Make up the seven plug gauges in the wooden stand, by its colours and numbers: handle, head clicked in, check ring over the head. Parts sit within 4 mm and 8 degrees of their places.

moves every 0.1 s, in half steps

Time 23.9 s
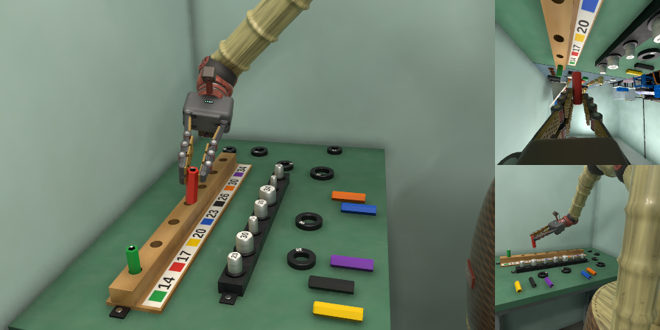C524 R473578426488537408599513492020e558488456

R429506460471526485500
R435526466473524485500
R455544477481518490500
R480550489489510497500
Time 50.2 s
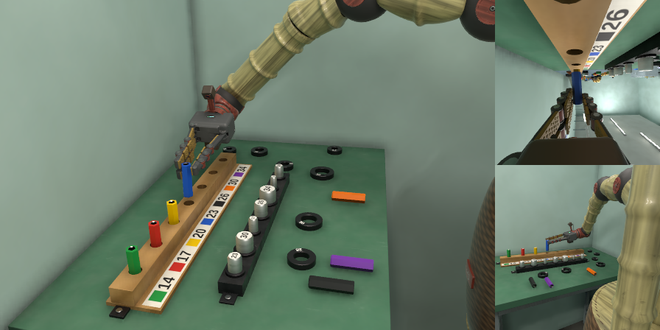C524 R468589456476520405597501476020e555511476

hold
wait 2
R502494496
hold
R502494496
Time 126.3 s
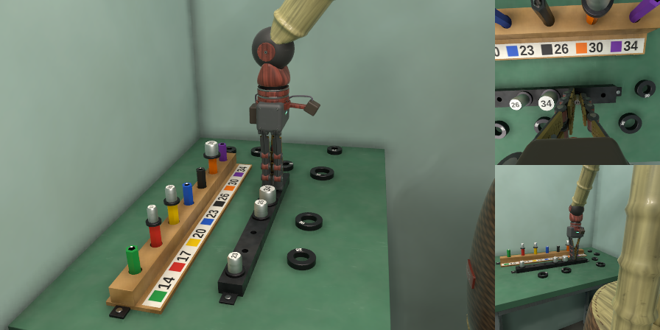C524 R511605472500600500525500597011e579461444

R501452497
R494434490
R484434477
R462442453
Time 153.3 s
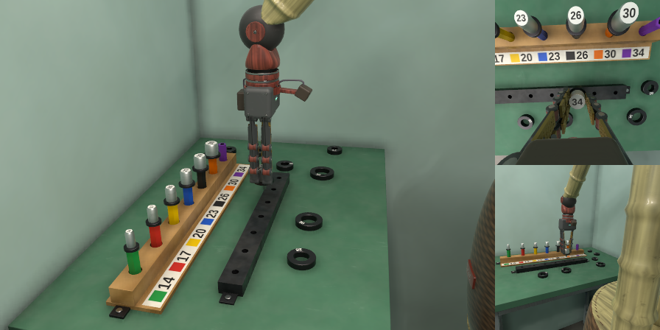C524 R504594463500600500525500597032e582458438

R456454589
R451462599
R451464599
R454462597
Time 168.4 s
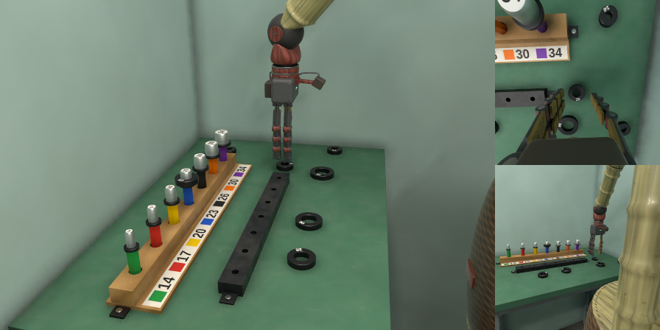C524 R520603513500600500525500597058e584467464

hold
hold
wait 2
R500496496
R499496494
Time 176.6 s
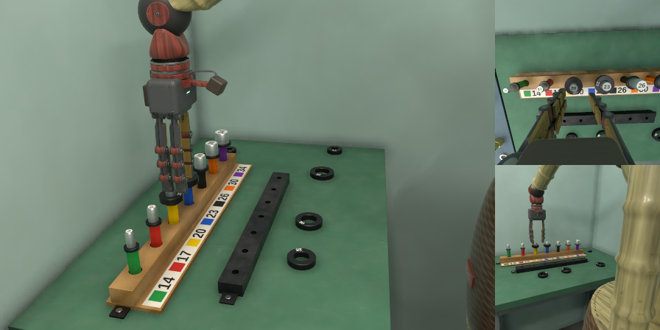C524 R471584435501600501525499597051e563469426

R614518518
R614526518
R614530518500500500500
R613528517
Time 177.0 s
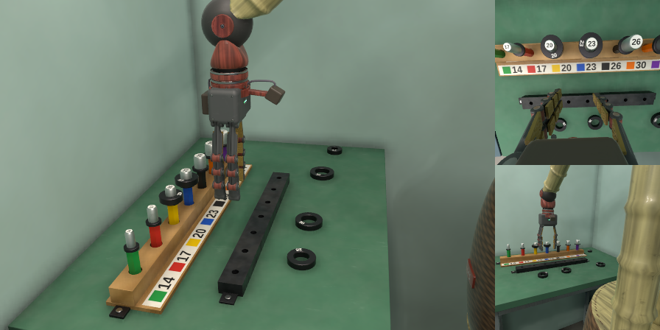C524 R494591439500600500525500597068e576459427

R613526517
R614526518
R614530518
R607532515
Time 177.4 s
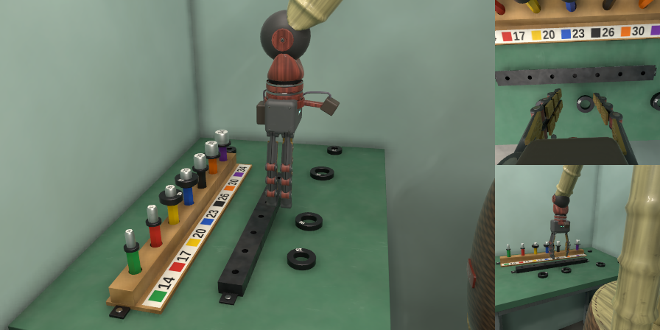C524 R514596441499600500525500597068e588453428

R583534513
R555534508
R526524506
R511510503
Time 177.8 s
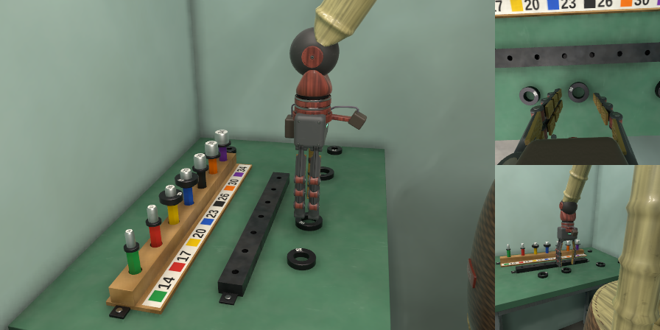C524 R527603443500600500525500597068e591453429

hold
hold
R502516503498502501500
R503536505498502501479
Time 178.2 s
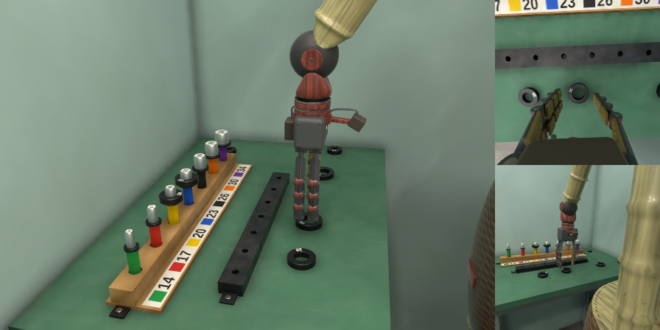C524 R527606444500600500526500597068e591453430

R504544507
R502536503
R503520501
hold
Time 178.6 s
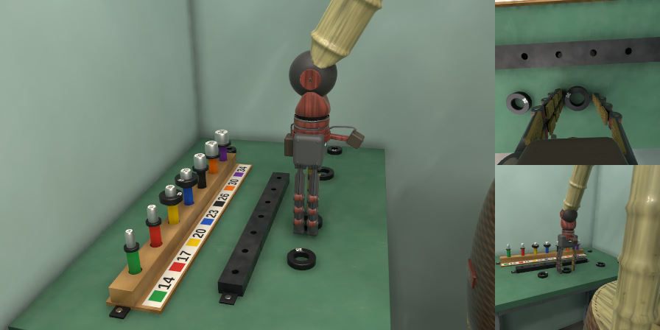C524 R527613444500600500526500597064e586458431

hold
hold
hold
hold
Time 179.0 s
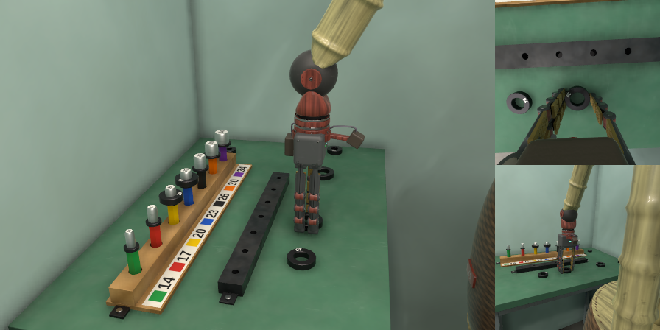C524 R527612444500600500526500597052e586458431

R503498501500500500493
R500494504501500502504
R493472511
R480448521
R458436540
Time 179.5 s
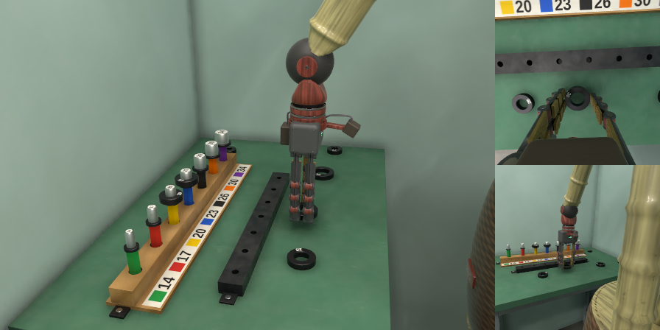C524 R524606447499600500526500597052e588456431

R444442555499500498500
R432448566
R430452567
R432452566
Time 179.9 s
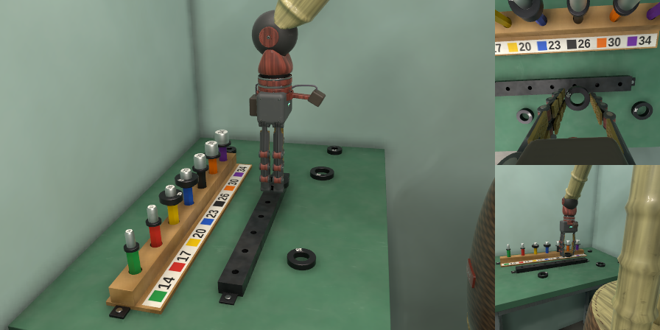C524 R509596460501600499526501597052e585457436

R434452565
R431452564
R431454564
R429454565
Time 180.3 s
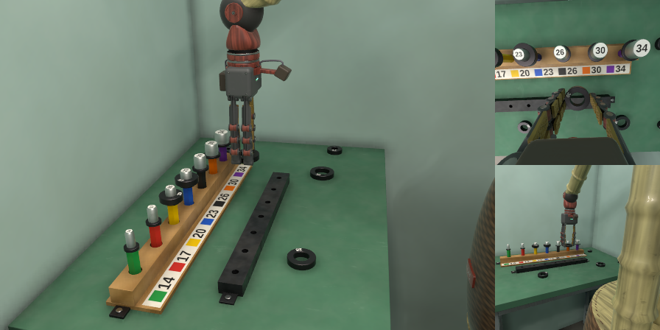C524 R495587473501600499525501597052e579460442

R432454566
R432454566
R436460562
R449480547
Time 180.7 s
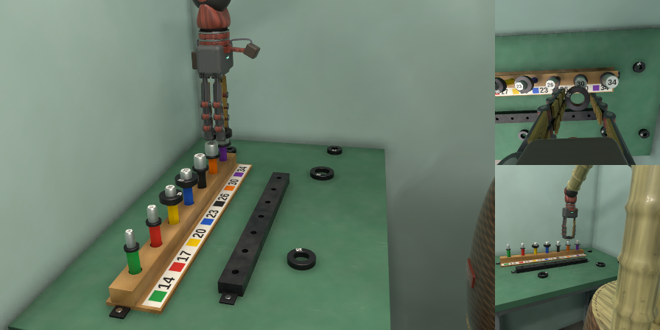C524 R480579486500600499526501597052e571467449

R464498534
R484508516
R496504505
R503500498
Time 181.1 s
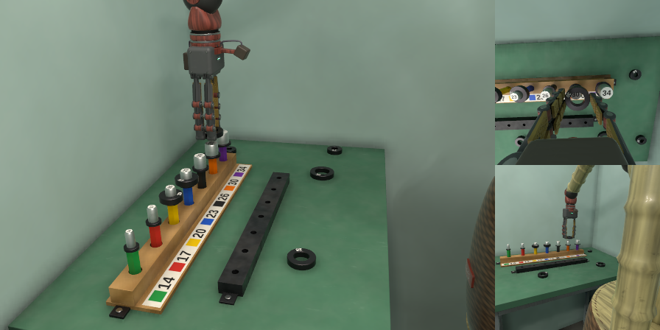C524 R477581490500600500526500597052e567472451

hold
R502498499
hold
hold
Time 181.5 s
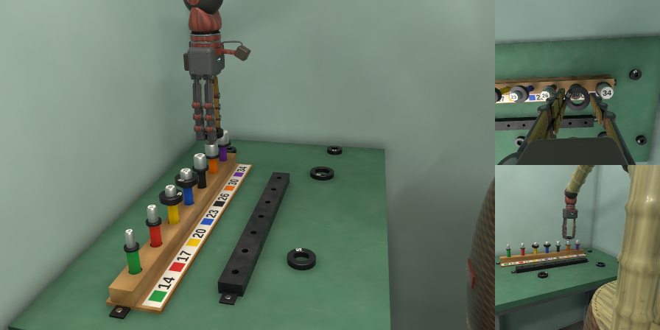C524 R477581490500600500526500597052e567472451

hold
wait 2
R502496496
hold
hold
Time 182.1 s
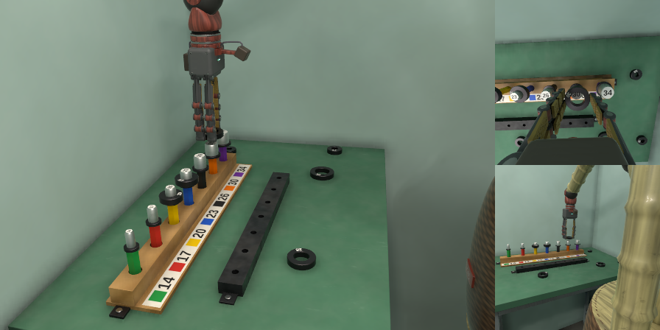C524 R477581489500600500526500597052e567472451

hold
R498504497
R497512495
R498518497
R502518499
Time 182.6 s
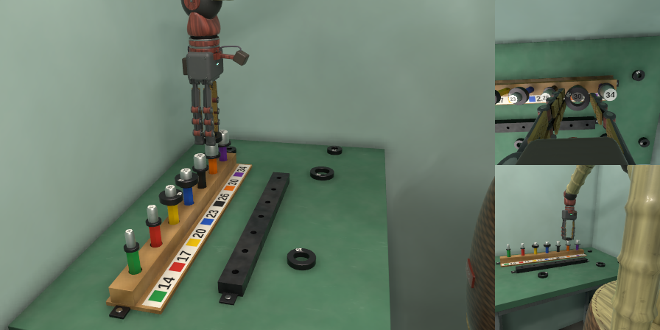C524 R476584489500600500526500597052e566473451

R503520498
R503522498
R502524499
R503524501
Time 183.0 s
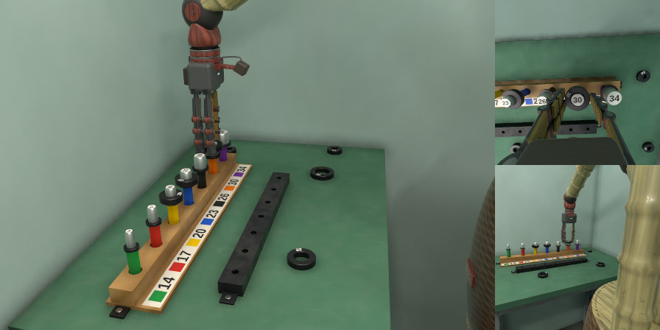C524 R476589488500600500526500597052e564475452

R503514501
R502504499
R502496499
hold
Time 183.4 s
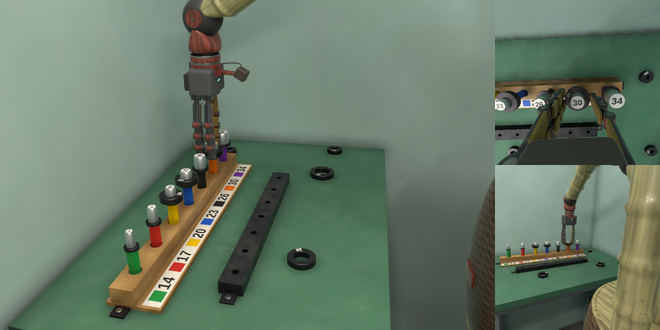C524 R476592489500600500526500597052e564476452

R502498499500500500510
R502498499500500500507
hold
hold
hold
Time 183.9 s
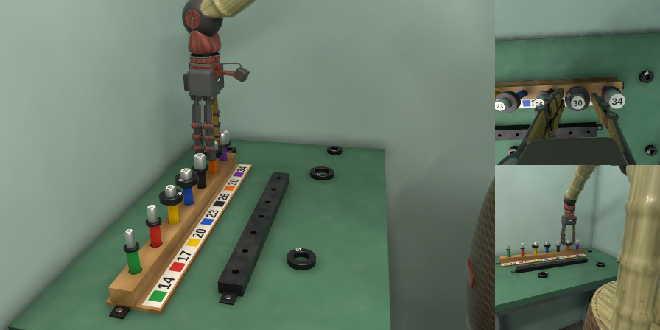C524 R476592489500600500526500597060e564477452

hold
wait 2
R505464502
R513436506500500500496
R541432523
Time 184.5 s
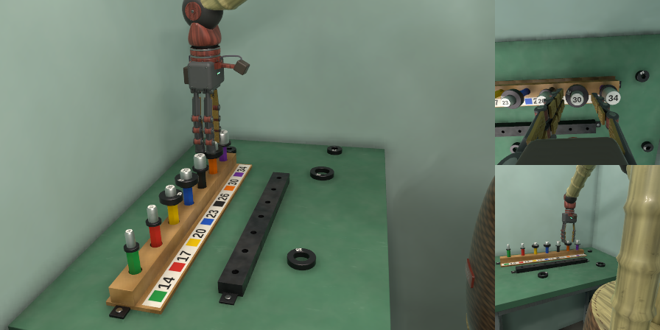C524 R477586489500600500526500597060e566473452

R574460541
R591490554
R594510557
R592522556
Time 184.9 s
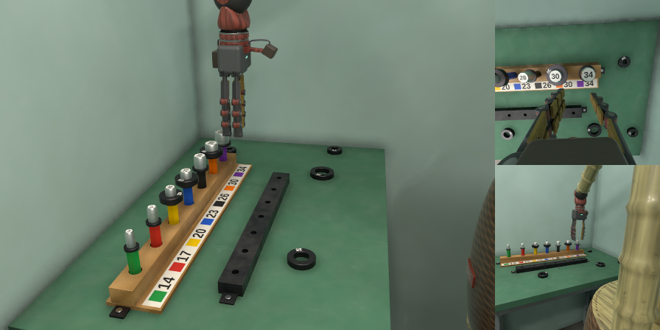C524 R493583499499600500526501597056e576466455

R593522555
R593520555
R595522554502500499500
R593522555
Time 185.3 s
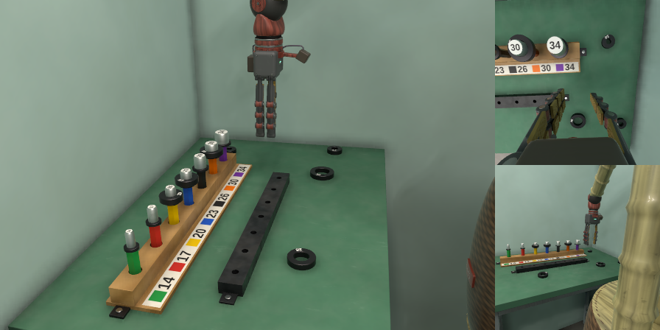C524 R512588511499600499525501597056e585462460

R595522554
R592520553
R592520553
R594522552
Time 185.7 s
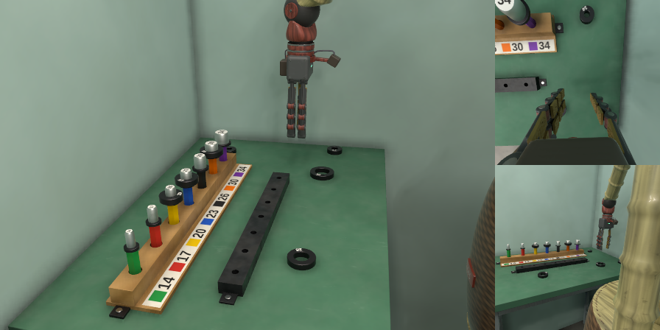C524 R531593522499600499525501597056e593461465

R594522552
R592522553
R586526550
R567530538
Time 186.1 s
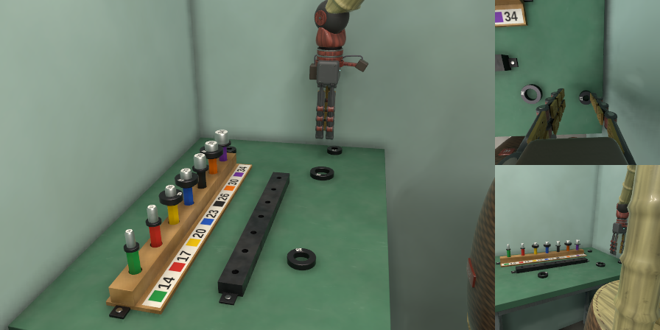C524 R550599534499600499525501597056e601462472

R543530524
R520520507
R505508502
Re492498507
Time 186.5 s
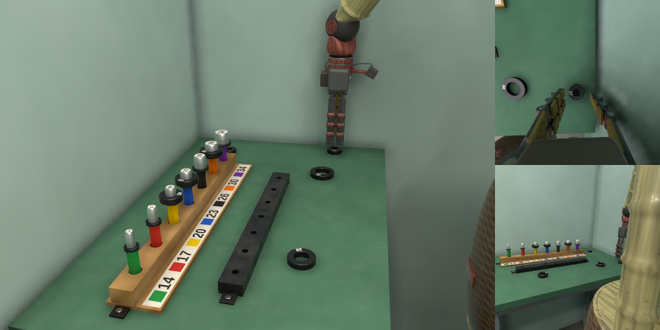C524 R556604537500600499525501597056e602464475

R501496497
hold
hold
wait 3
R498496497
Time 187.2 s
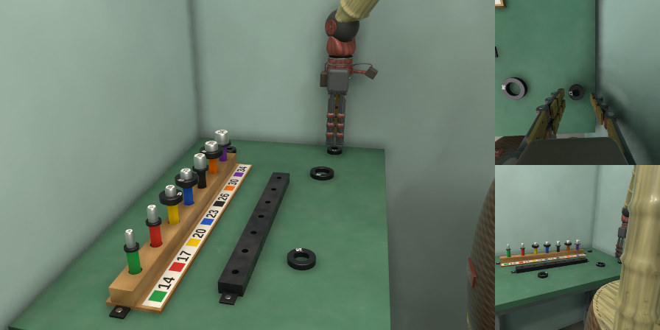C524 R555604537500600500525500597056e602463475

hold
R501496497
hold
hold
R501514497
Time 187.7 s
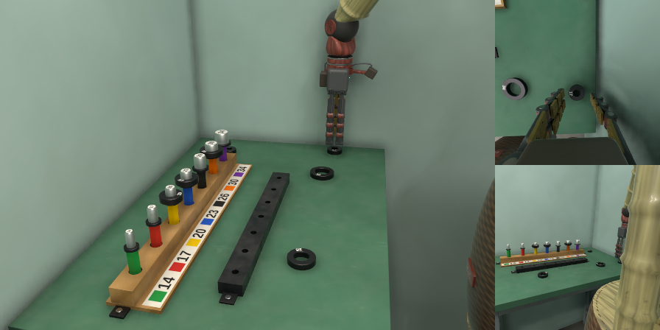C524 R555604537500600500525500597056e602463475

R500532496501498502478
R500540496
R501532497
R502518496502500499500
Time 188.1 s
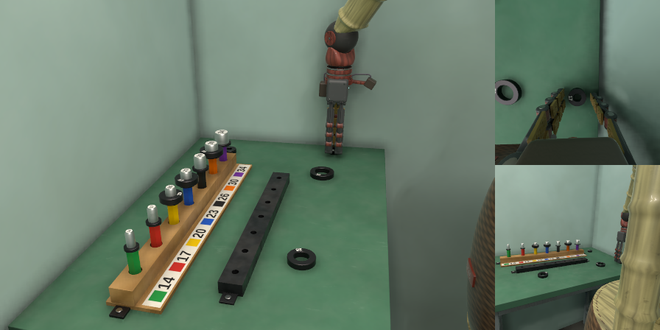C524 R555611537499600500525500597056e600467478

hold
hold
hold
hold
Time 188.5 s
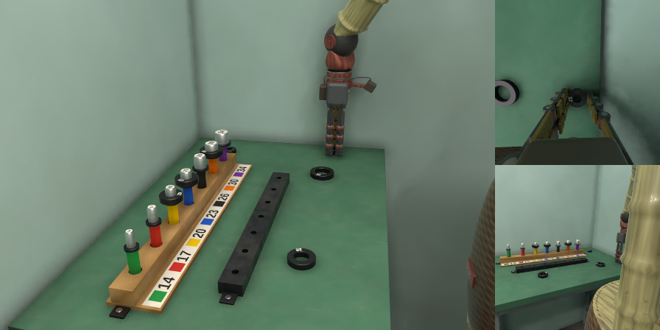C524 R555612536500600501525500597040e599467478

hold
R487472482500500500493
R471448461500500500504
R450442436
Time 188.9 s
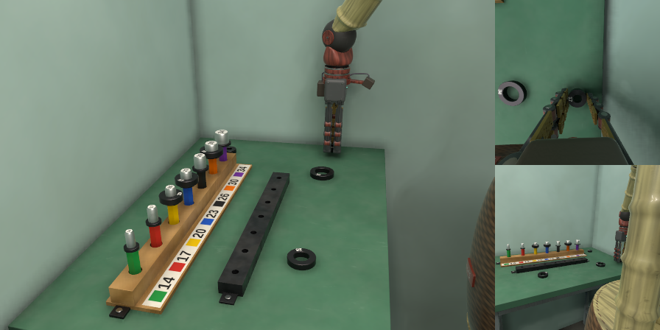C524 R552607533500600501525499597039e599464474

R437458416
R429472407
R427474408498500501500
R430476409
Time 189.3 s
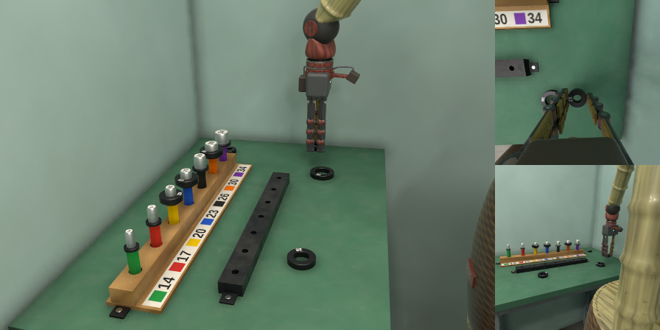C524 R538601515500600501525499597039e595460463

R429474407
R429474407
R426472406
R427472408
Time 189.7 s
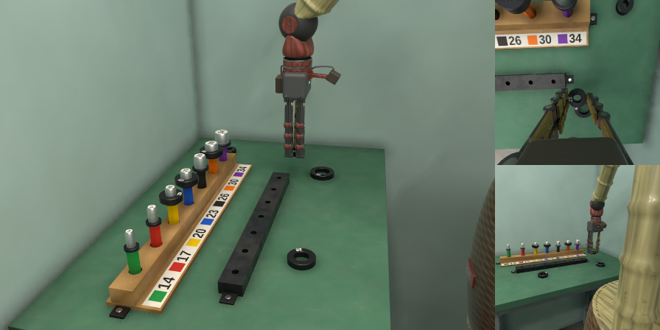C524 R523596497500600501525499597039e590458453

R427474408
R429476407
R427474408
R427474408
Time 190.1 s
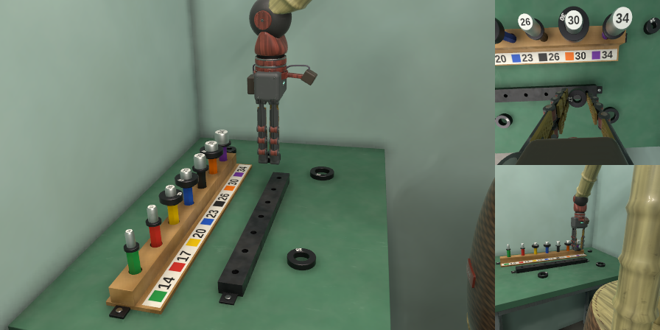C524 R508592478500600501525499597039e584458444

R427474408
R428474410
R428474410
R428474410497500502500
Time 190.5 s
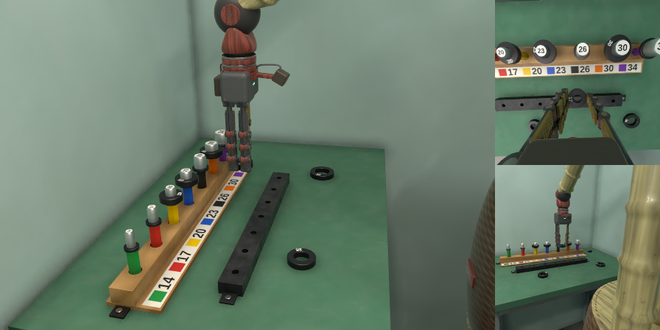C524 R493587459500600501525499597039e578460436

R430474409
R431476410
R429474411
R429474411
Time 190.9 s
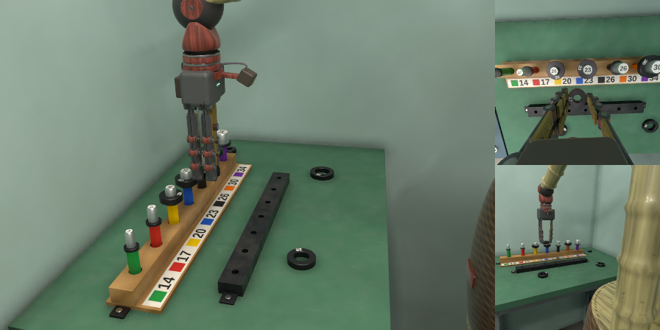C524 R478582440500600501525499597039e570464428

R429474411
R431476410
R434480416
R447494431
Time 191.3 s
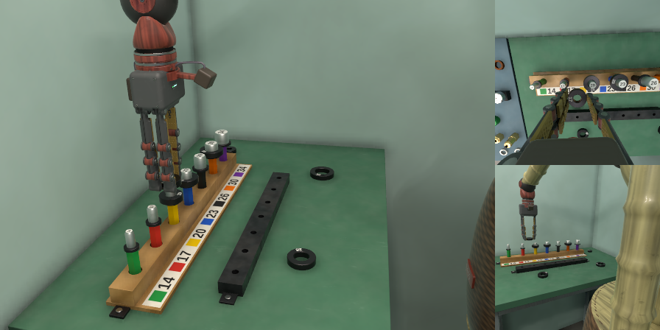C524 R463578421500600501525499597039e561471420

R464508453
R483512478
R497506495
R504500502
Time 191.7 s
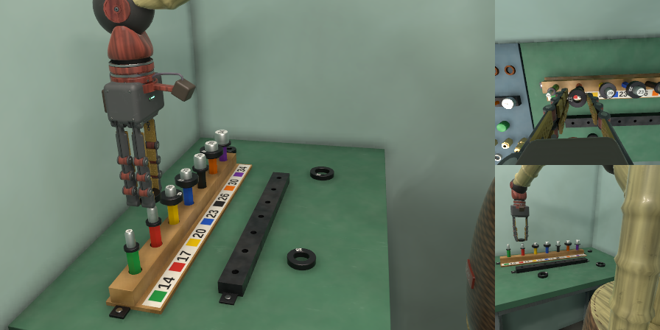C524 R457581414500600500525500597039e557475417

hold
hold
hold
hold
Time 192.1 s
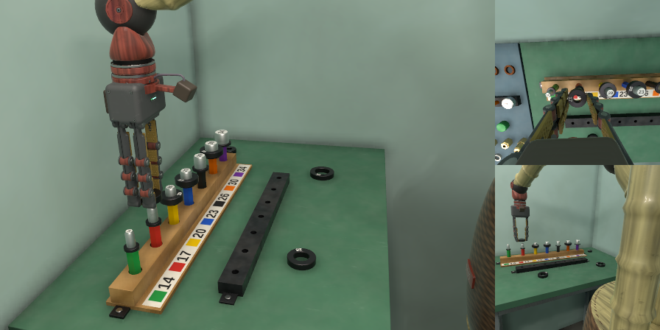C524 R458581414500600500525500597039e557475417

hold
R505496504
R506496506
hold
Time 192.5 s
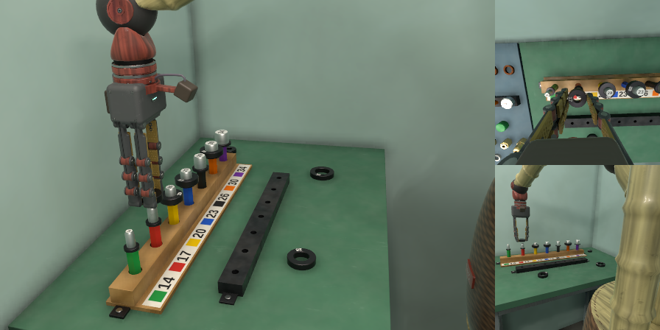C524 R458581415500600500525500597039e557475417

hold
hold
R502508503
R500520504
R501528506
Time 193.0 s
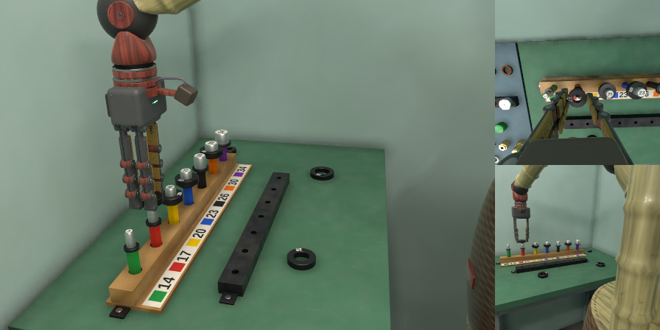C524 R458583415500600500525500597039e556476417

R502526503
R504530502
R504530500
R503520501
